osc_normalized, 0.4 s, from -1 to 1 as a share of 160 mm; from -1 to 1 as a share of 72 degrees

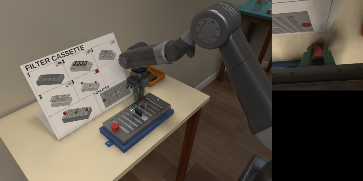R 676 -29 867, -1 0 -100, -3 -100 0, 25. Base. Camera 155 560 1496, 54 -59 -60, -74 -67 0

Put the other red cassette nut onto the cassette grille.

[-0.027, 0.000, 0.245, 0.000, 0.002, 0.097, 0.72, 0.000, 0.000, 0.000]
